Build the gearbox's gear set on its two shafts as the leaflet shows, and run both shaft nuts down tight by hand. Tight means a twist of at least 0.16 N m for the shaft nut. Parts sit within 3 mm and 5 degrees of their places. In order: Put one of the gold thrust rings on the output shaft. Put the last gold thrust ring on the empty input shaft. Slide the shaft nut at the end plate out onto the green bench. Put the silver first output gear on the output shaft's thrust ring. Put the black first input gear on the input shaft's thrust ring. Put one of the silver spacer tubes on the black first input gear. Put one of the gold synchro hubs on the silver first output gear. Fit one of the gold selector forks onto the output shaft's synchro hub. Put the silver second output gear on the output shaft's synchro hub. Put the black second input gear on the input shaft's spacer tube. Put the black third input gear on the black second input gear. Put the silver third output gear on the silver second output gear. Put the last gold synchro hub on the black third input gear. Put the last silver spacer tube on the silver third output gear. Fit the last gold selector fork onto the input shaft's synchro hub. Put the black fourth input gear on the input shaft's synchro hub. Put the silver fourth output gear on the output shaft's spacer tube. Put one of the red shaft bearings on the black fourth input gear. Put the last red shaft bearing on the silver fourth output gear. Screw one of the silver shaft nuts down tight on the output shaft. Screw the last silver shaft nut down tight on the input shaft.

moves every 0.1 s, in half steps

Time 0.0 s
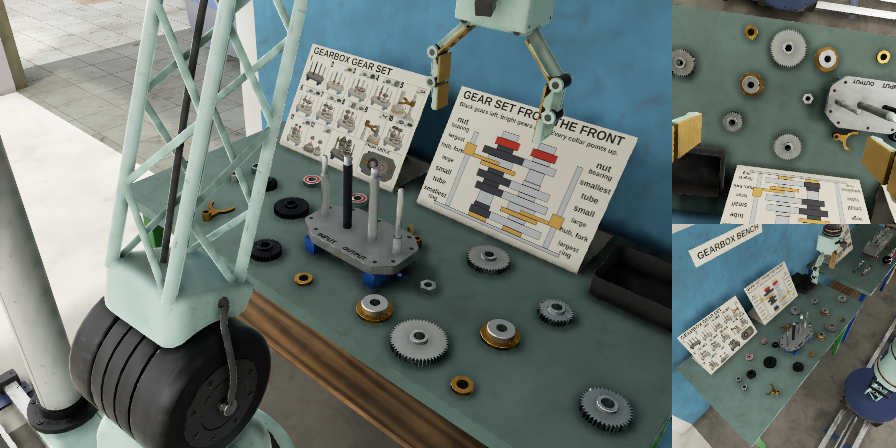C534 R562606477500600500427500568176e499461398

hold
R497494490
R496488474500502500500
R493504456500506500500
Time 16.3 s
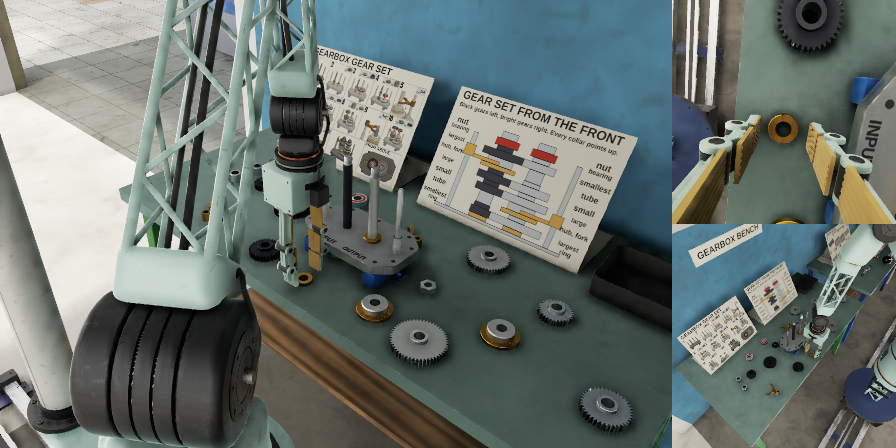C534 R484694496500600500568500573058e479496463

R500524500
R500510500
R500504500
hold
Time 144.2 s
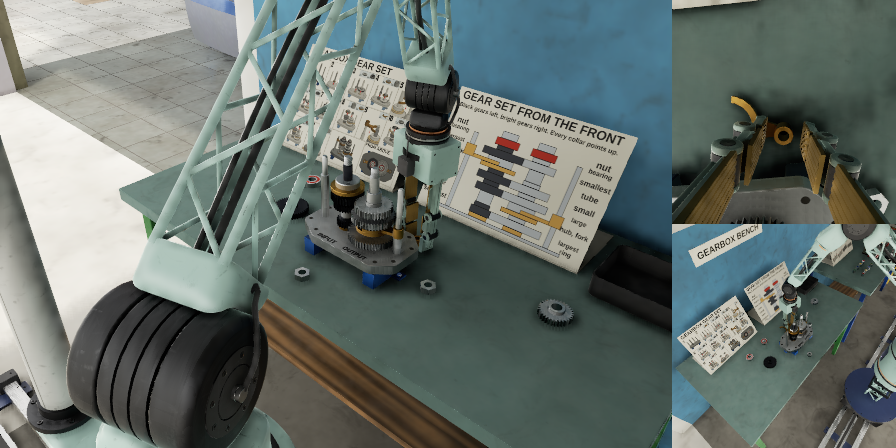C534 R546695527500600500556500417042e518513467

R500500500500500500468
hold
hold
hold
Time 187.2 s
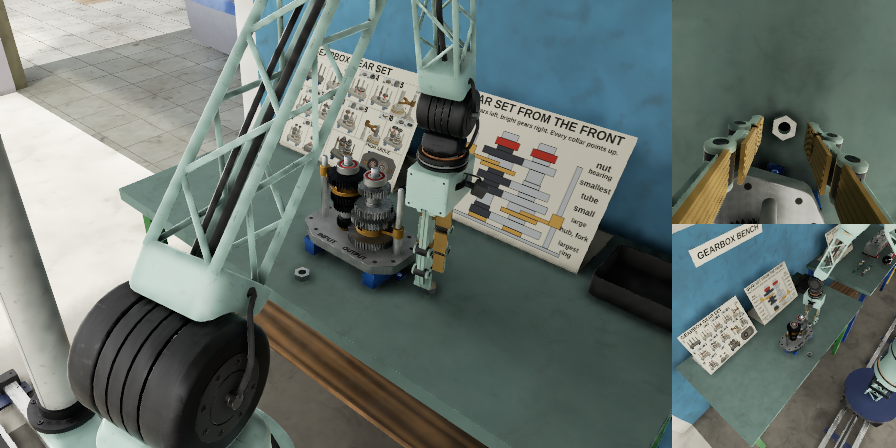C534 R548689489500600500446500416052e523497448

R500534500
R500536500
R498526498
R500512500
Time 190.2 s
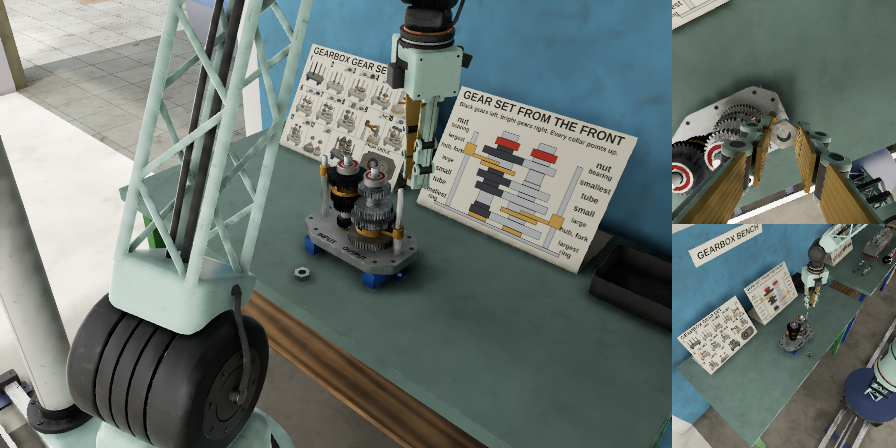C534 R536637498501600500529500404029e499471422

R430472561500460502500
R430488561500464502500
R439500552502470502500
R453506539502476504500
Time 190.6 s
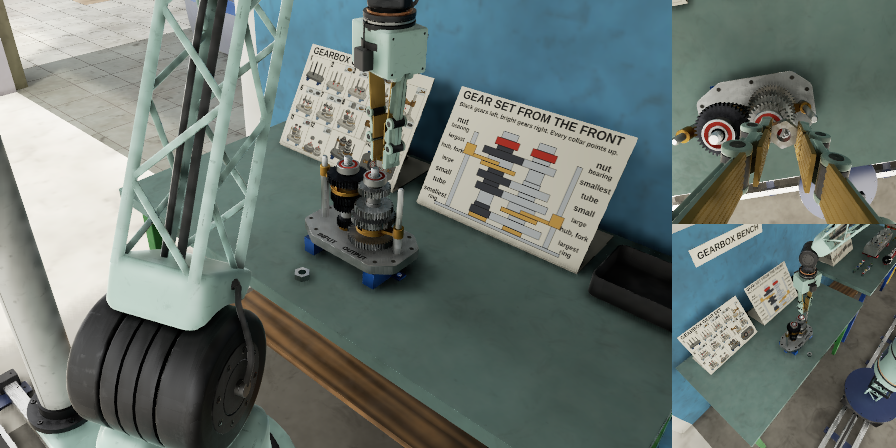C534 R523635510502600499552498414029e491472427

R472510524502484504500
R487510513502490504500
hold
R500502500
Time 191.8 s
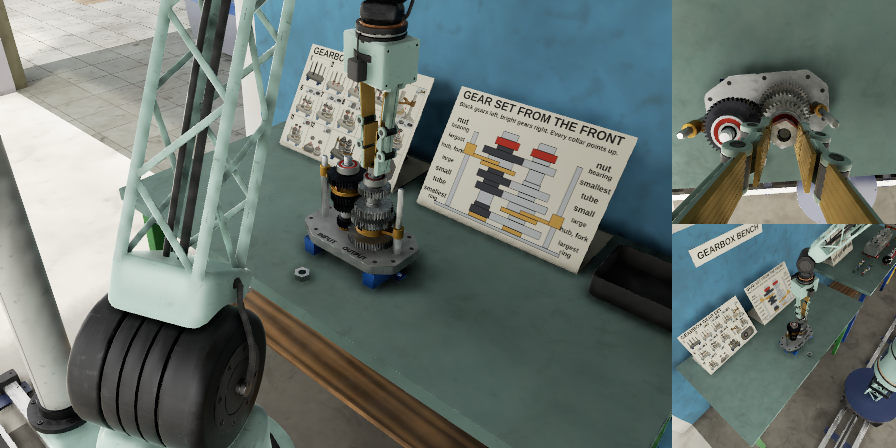C534 R520641513500600500557500418029e491475432

hold
hold
R498502502500532500500
R498502502500566500500
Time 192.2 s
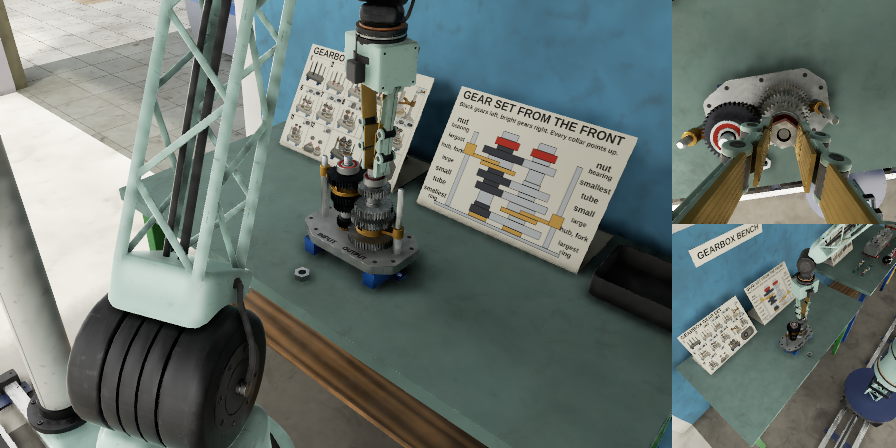C534 R520641512500600500543500410029e491475432

R498502502500580500500
R498502502500582500500
R498502502500582500500
R498502502500582500500
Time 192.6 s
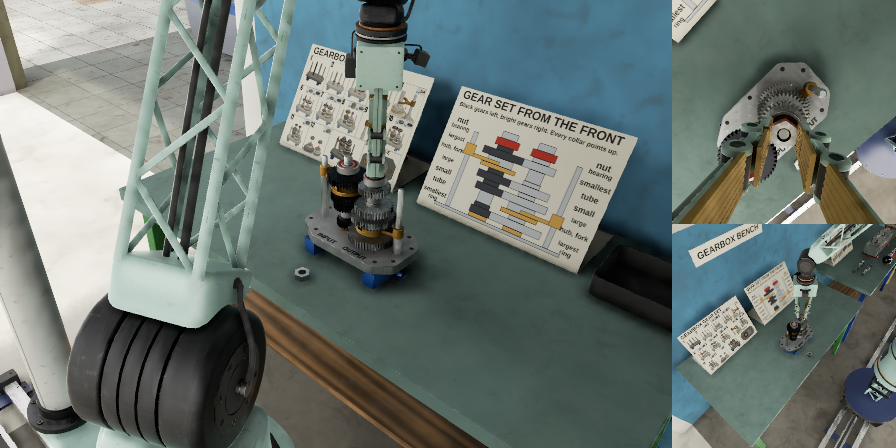C534 R520641512500600500485500401029e491475432

R498502502500582500500
R498502502500582500500
R498502504500582500500
R498502504500582500500
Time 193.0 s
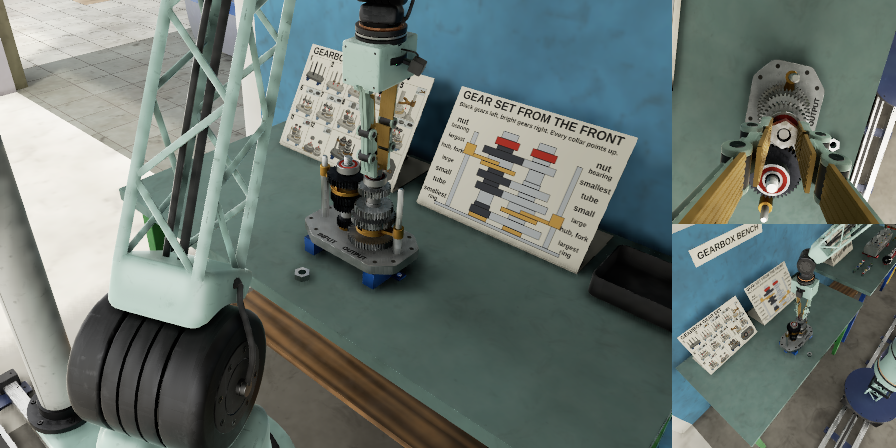C534 R520641512500600500432500427029e491475432

R498502504500582500500
R498502504500582500500
R498502504500582500500
R500502504500582500500
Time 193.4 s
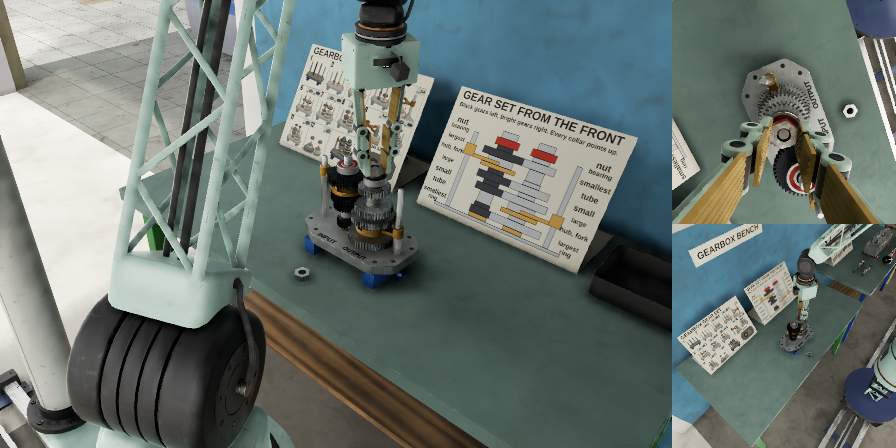C534 R520641512500600500402500478029e491475432

R500502504500582500500
R500502504500582500500
R500502504500582500500
R500502504500582500500
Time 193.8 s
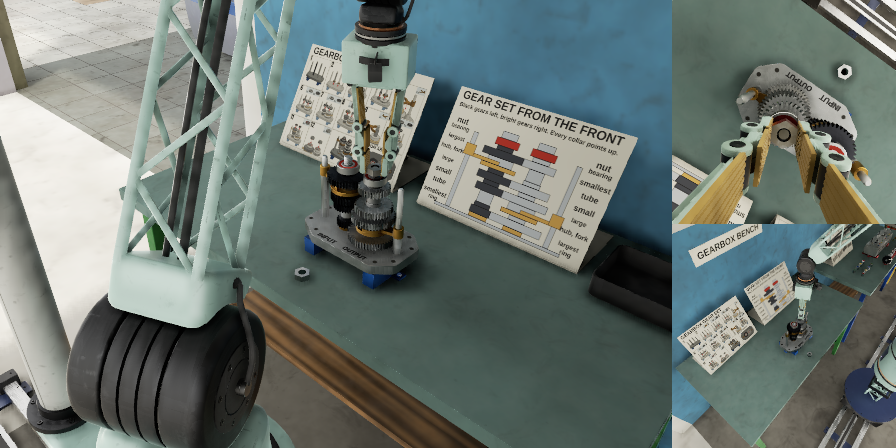C534 R520641512500600500407500537029e491475432

R500502504500582500500
R500502504500582500500
R500502504500582500500
R500502504500582500500
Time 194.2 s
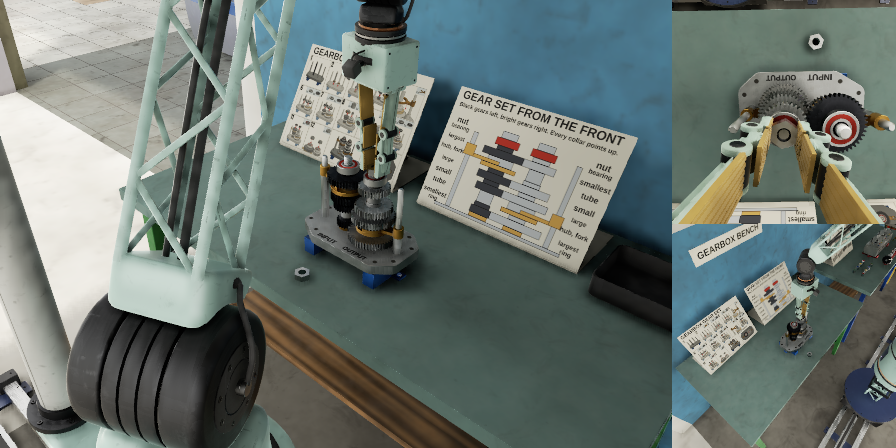C534 R520641512500600500444500583029e491475433

R500502504500582500500
R500502504500582500500
R500502504500582500500
R500502504500582500500
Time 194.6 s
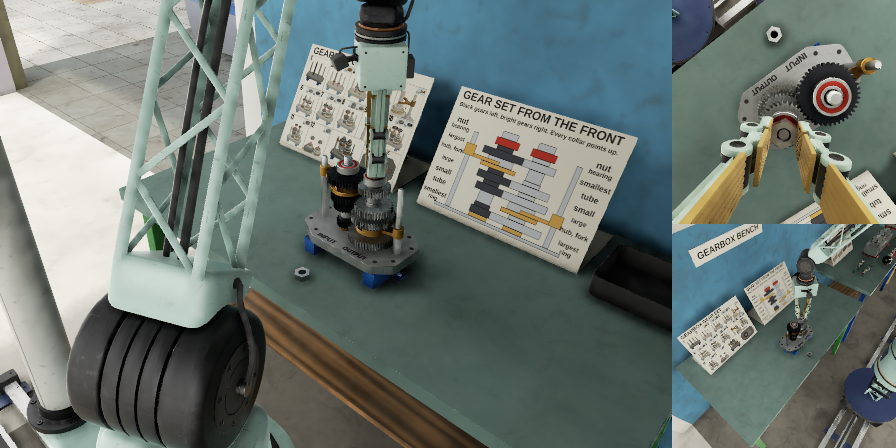C534 R520641512500600500501500600029e491475433

R500502502500582500500
R500502502500582500500
R500502502500582500500
R500502502500580500500
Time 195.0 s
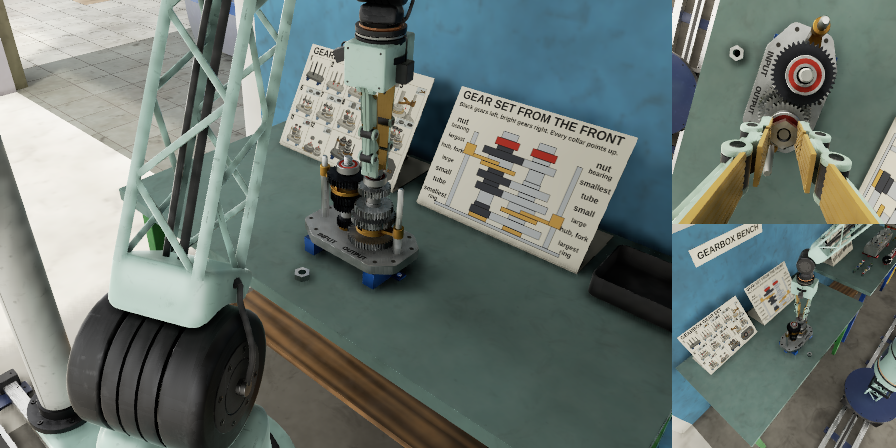C534 R520641512500600500557500582029e491475433

R500502502500582500500
R500502502500582500500
R500502502500582500500
R500502502500582500500
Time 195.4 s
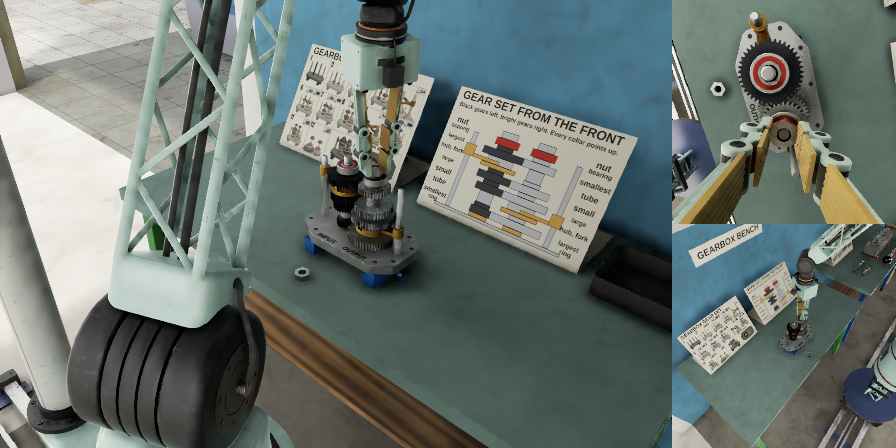C534 R520642512500600500594500535029e492475433

R500502502500582500500
R500502502500576500500
R500502502500548500500
R500502502500518500500
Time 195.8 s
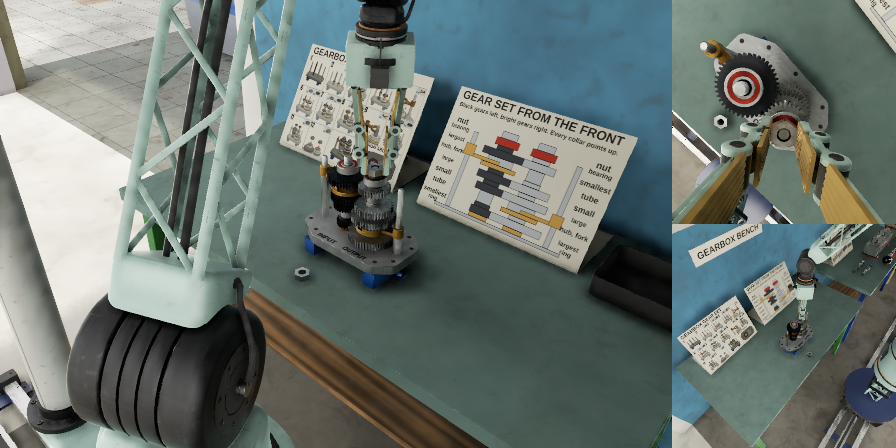C534 R520642512500600500600500493029e492475433

hold
hold
R500502502500500500515
R500502502500500500512
hold
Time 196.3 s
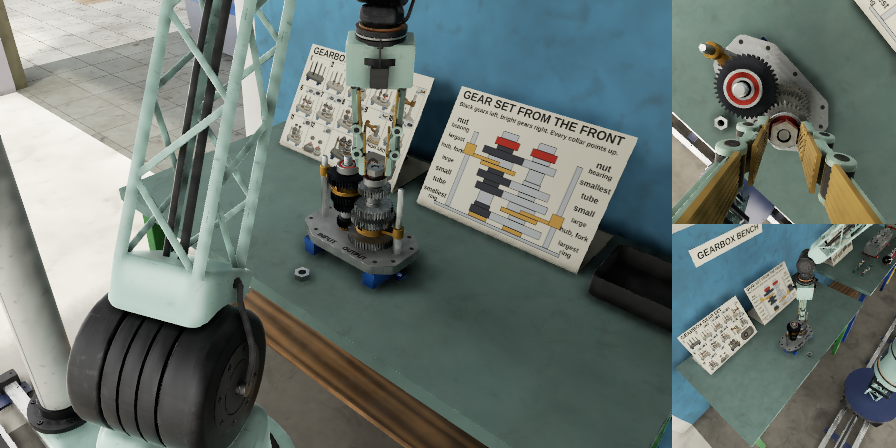C534 R520642513500600500600500492041e492475433

hold
R500500500500494500500
R500500500500466500500
R500500500500436500500
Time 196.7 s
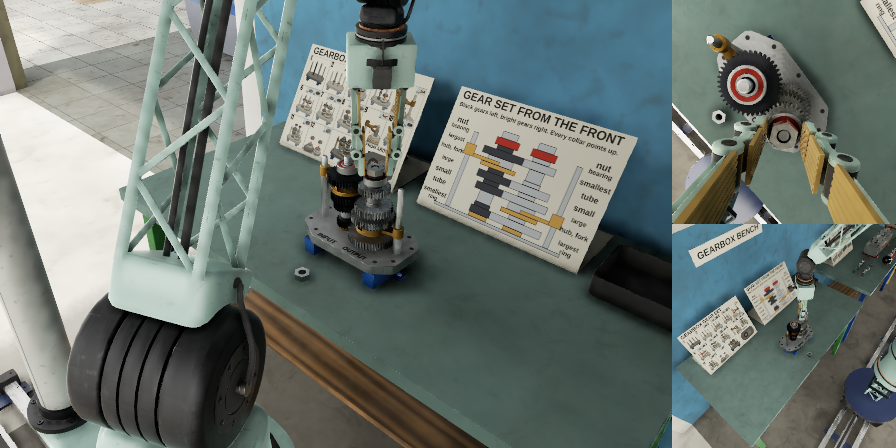C534 R520642513500600500600500509041e492475433

R500498500500420500500
R500498500500416500500
R500500500500416500500
R500500500500418500500
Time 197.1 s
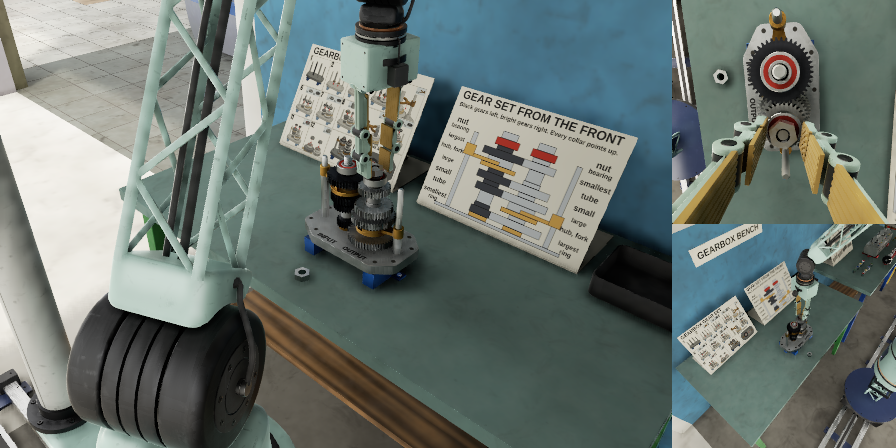C534 R520642513500600500576500565041e492475433

R500500500500418500500
R500500500500416500500
R500500500500416500500
R500500500500416500500
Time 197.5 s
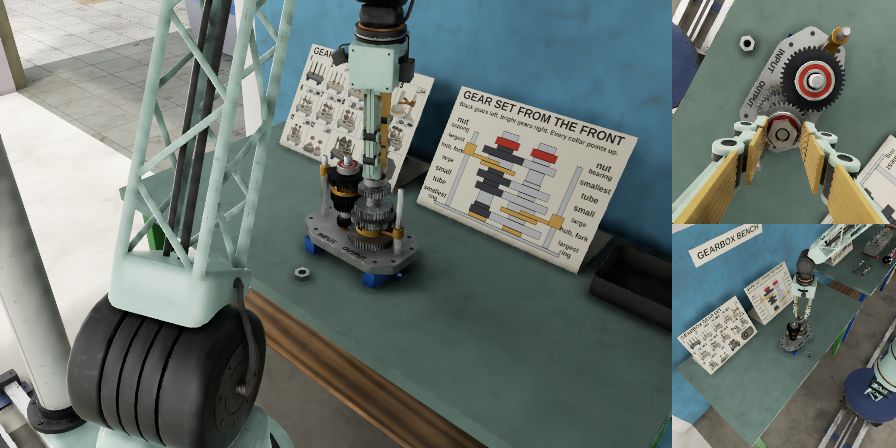C534 R520642513500600500525500597041e491475433

R500500500500418500500
R500500500500418500500
R500500500500418500500
R500500500500418500500
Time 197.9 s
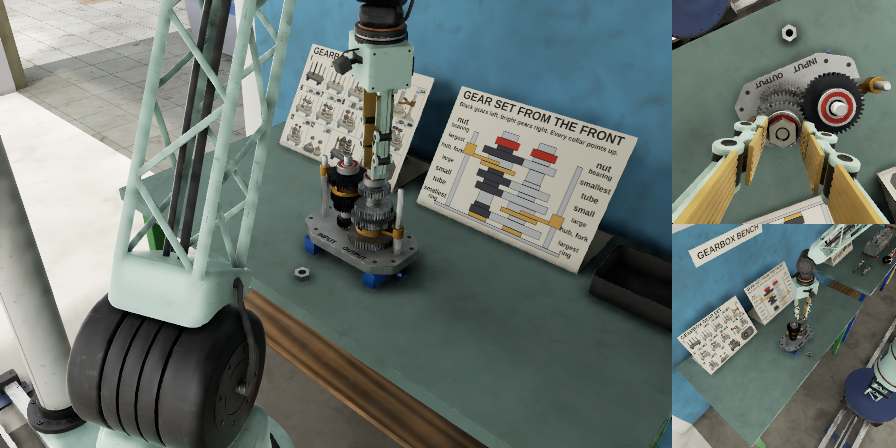C534 R520642513500600500464500593041e491475433

R500500500500416500500
R500500500500416500500
R500500500500418500500
R500500500500418500500
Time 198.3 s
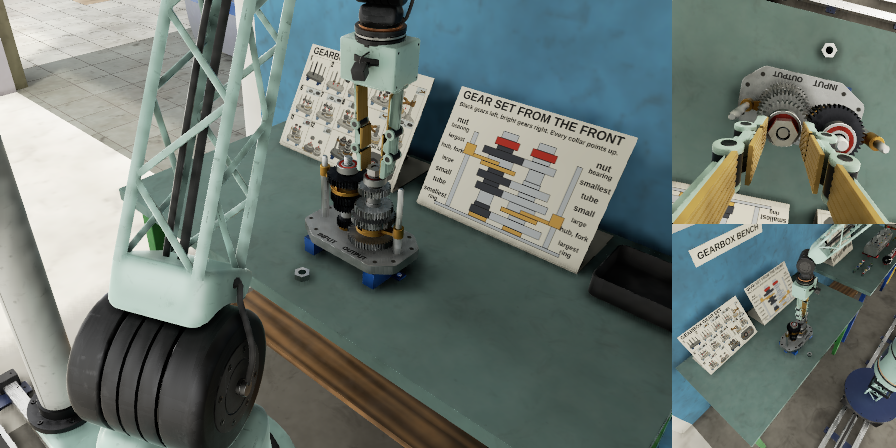C534 R520642513500600500417500556041e491475433

R500500500500418500500
R500500500500416500500
R500500500500416500500
R500500500500416500500
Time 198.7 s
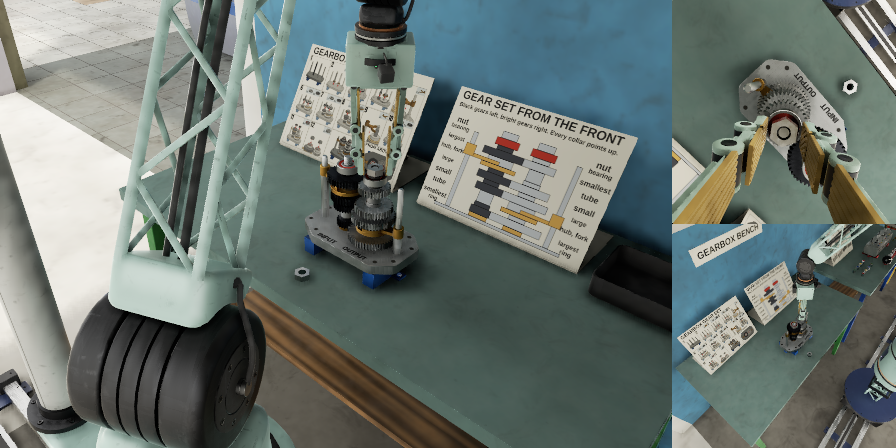C534 R520642513500600500400500497041e491475433

R500498500500418500500
R500498500500418500500
R500500500500418500500
R500502500500418500500
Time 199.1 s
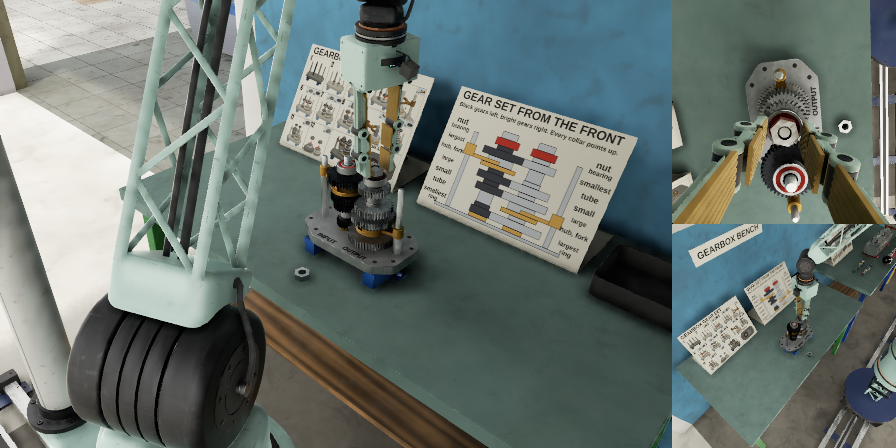C534 R520641513500600500420500440041e491475433

R500500500500418500500
R500500500500418500500
R500500500500418500500
R500500500500416500500
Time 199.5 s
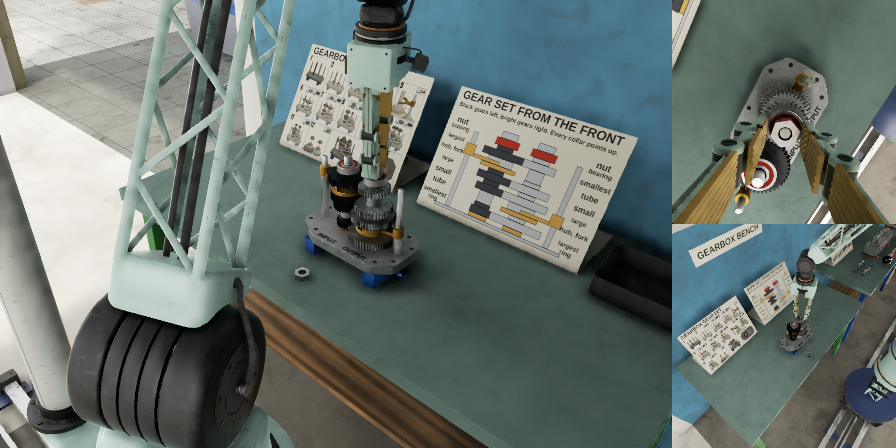C534 R520642513500600500469500405041e491475433

R500500500500416500500
R500498500500418500500
R500500500500418500500
R500500500500422500500
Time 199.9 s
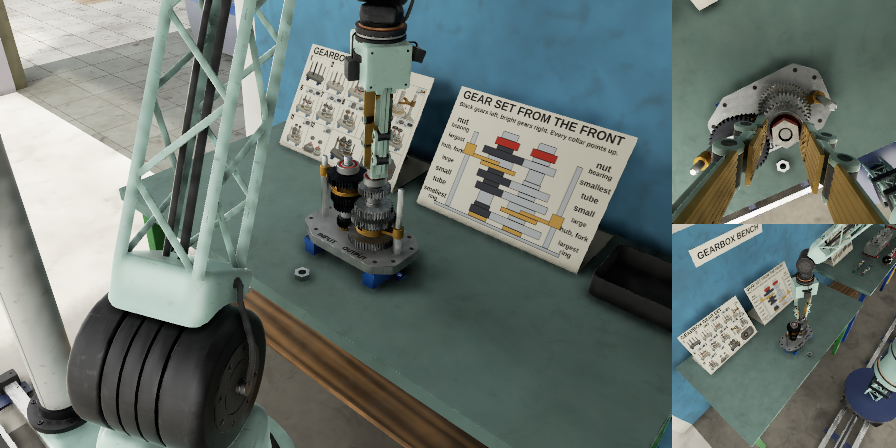C534 R520641513500600500530500405041e491475433

R500500500500452500500
R500500500500484500500
hold
R500500500500500500478
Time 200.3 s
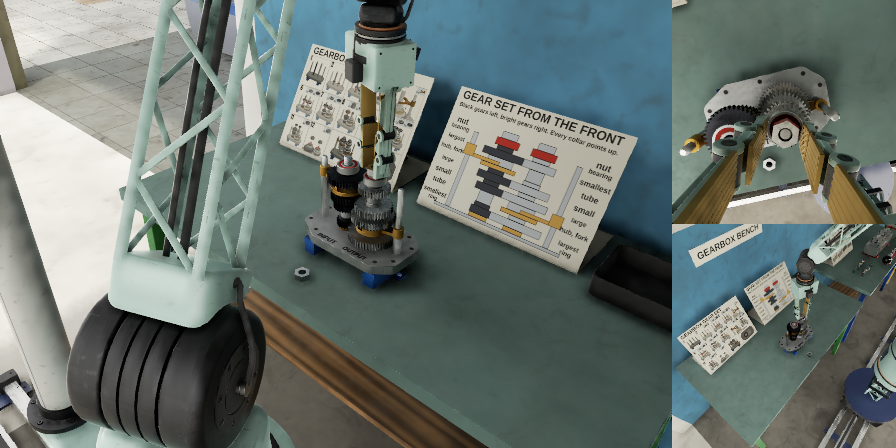C534 R520641513500600500543500410041e491475433

hold
hold
hold
R500500502500506500500
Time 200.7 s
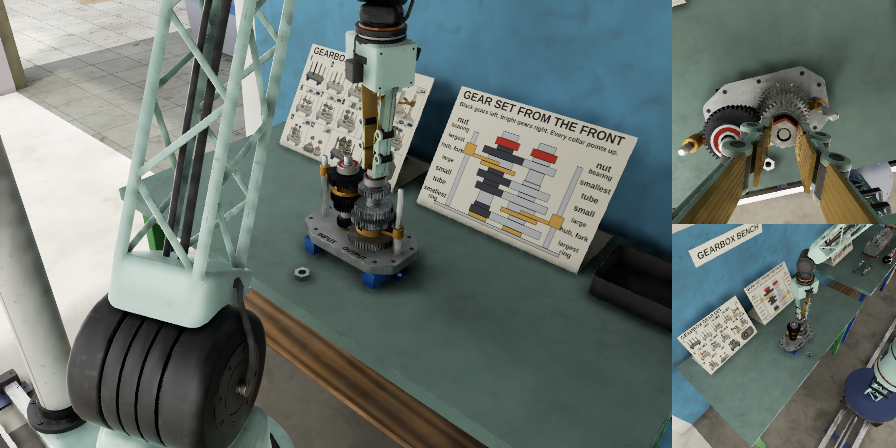C534 R520641512500600500543500410029e491475433

R500500502502536500500
R500500502502566500500
R500500502500582500500
R498500502500584500500
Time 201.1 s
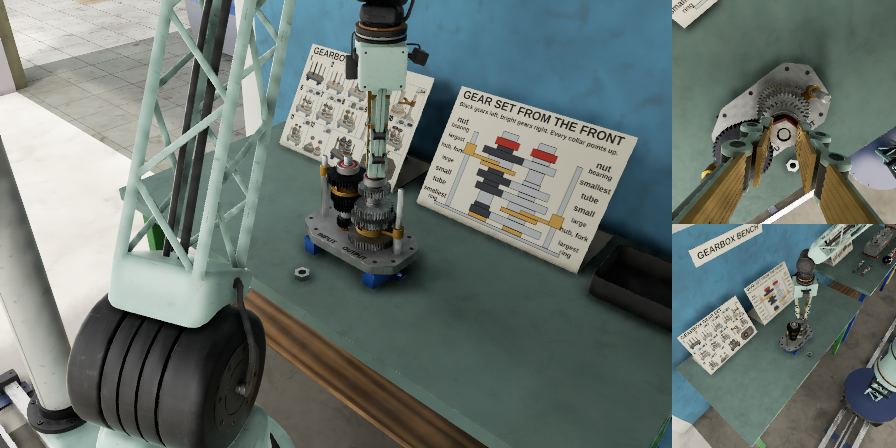C534 R520642512500600500497500400029e491475433

R498500502502584500500
R498500502500584500500
R500500502500584500500
R500500502502584500500
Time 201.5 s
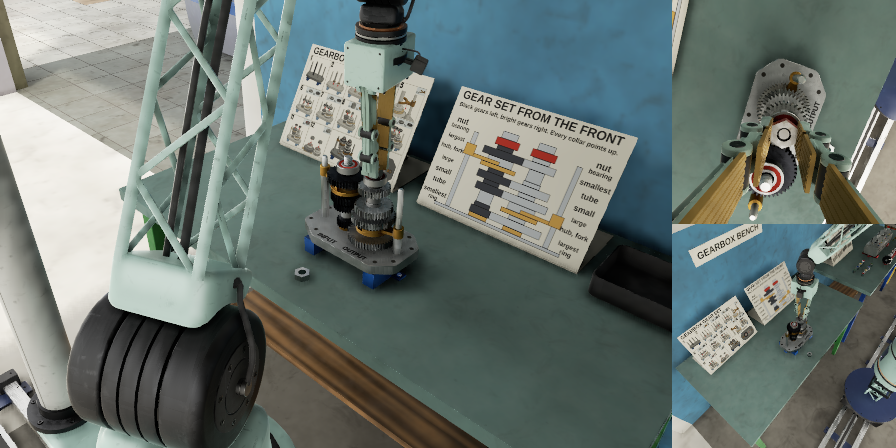C534 R520642512500600500440500420029e492475433

R500500502500584500500
R498500504500584500500
R498500504502584500500
R500500504502584500500
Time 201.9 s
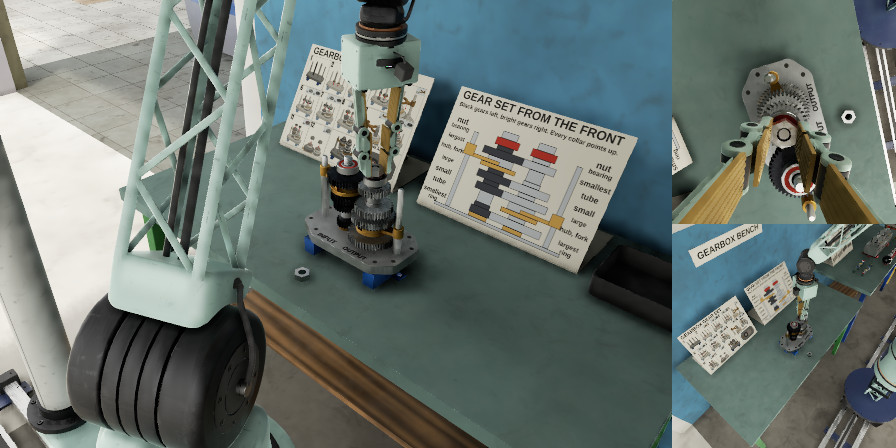C534 R520642512500600500405500469029e492475433

R500500504500584500500
R500500504500584500500
R500500504502584498500
R500500504500584498500
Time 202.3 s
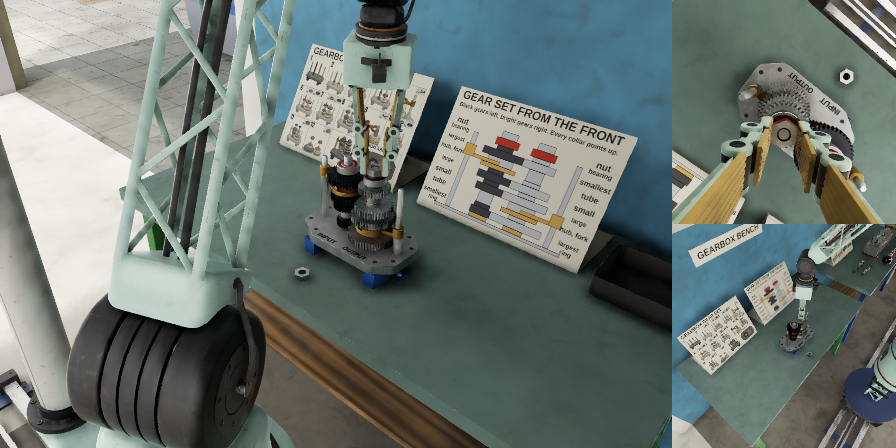C534 R520642512500600500404500530029e492475433

R500500504500584500500
R500500504500584500500
R500500504502584498500
R500500504502584498500
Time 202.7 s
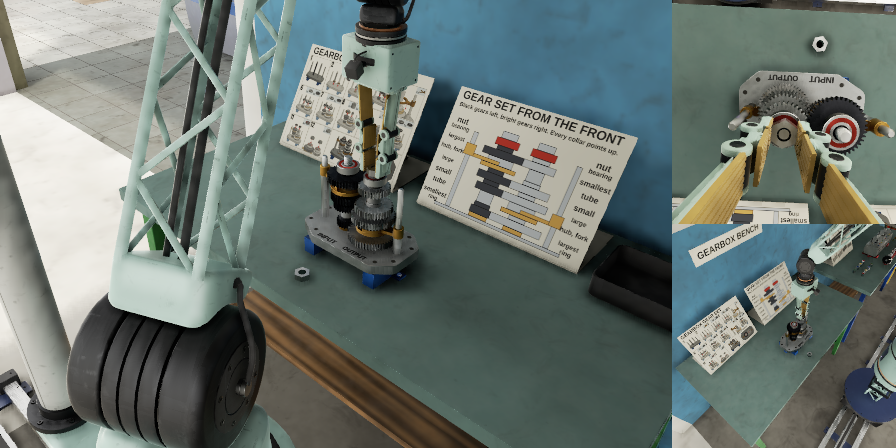C534 R520642512500600500439500579029e492475433

R500500504500584500500
R500500504500584500500
R500500502502584498500
R500500502502584498500
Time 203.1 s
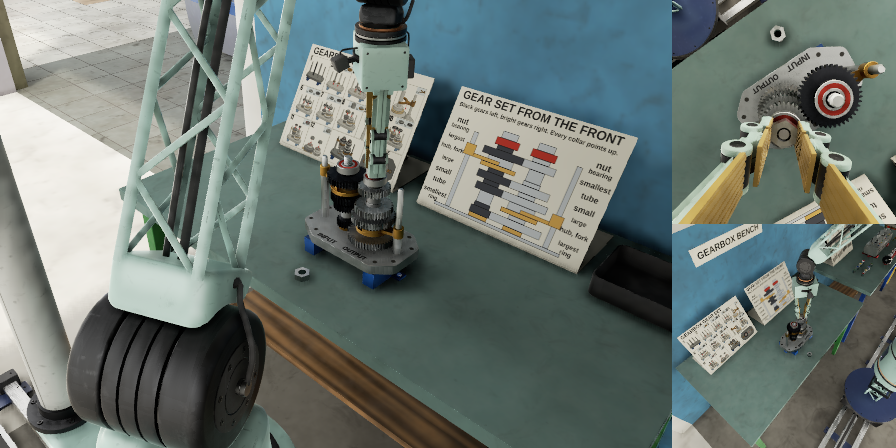C534 R520642512500600500496500600029e491475433

R500500502500584500500
R500500502500584500500
R500500502500584500500
R500500502500582500500
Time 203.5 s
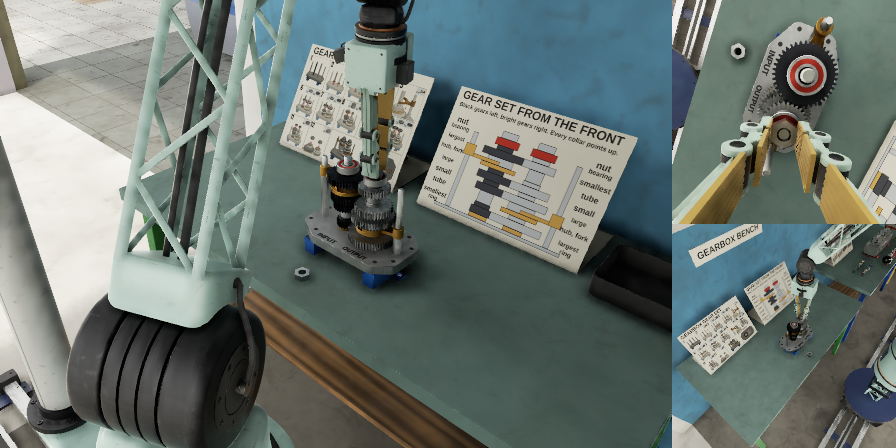C534 R520642512500600500555500584029e492475433

R500500502500582500500
R500500502500584500500
R500500502500584500500
R500500502500584500500
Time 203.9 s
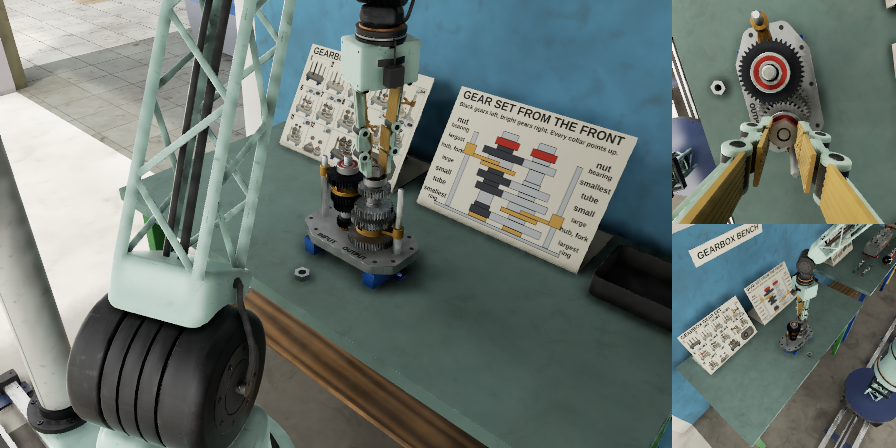C534 R520642512500600500593500536029e492475433

R500500502500584500500
R500500502500578500500
R500500502500550500500
hold
